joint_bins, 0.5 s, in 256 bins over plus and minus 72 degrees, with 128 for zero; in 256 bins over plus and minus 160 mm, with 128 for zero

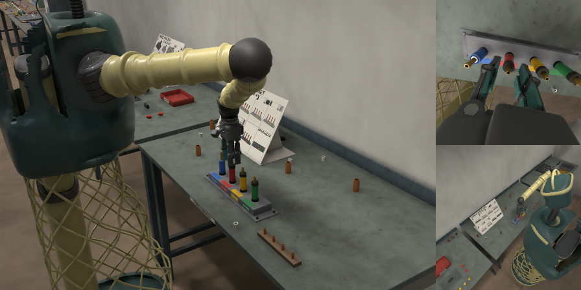R joints 112 52 41 134 77 59 -99, 498 -222 142, 0 0 -100, -1 -100 0, 40. Torso joints 833. Base. Camera -130 -1696 957, 33 84 -43, 92 -39 -5

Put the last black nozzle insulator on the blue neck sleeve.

135 131 131 131 136 133 124 91 130 128 128 128
